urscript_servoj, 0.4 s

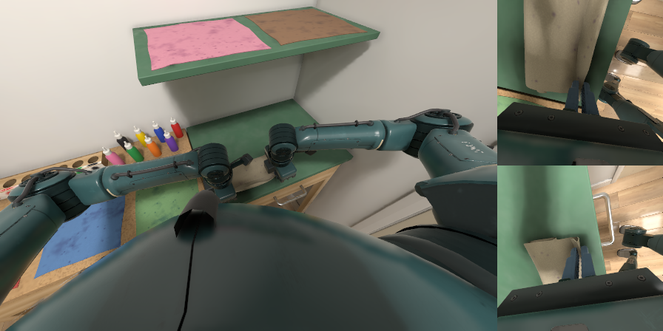R joints 65 46 -89 120 56 -90 -24, 383 -186 825, 15 -15 -98, -98 -18 -12, 6. L joints 61 18 -87 111 55 -92 11, 349 1 824, 12 -3 -99, -98 -17 -12, 7. Torso joints 390. Base. Head -13 54. Camera 100 -16 1308, 57 -13 -81, -22 -97 0
servoj([1.1315, 0.8031, -1.5552, 2.0953, 0.9723, -1.5744, -0.4188]) # right
rq_move(240) # right
servoj([1.0586, 0.3207, -1.5165, 1.9454, 0.9521, -1.6131, 0.1837]) # left
rq_move(238) # left
set_torso([0.390])
set_base([0.000, 0.000, 0.0000])
set_head([-0.2257, 0.9454])

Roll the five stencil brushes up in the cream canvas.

servoj([1.1291, 0.8071, -1.5581, 2.1056, 0.9604, -1.5751, -0.4107]) # right
rq_move(198) # right
servoj([1.0563, 0.3207, -1.5213, 1.9566, 0.9399, -1.6144, 0.1947]) # left
rq_move(199) # left
set_base([0.000, 0.000, -0.0002])
